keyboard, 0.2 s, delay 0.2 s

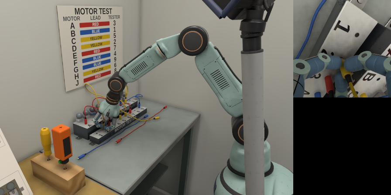R -184 537 961, -30 94 16, -81 -34 49, 8, tips 0 -9 142, 12 5 132, -12 6 133. Base. Camera 587, 1 37 93, 100 -3 0

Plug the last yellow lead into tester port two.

> f3 x8
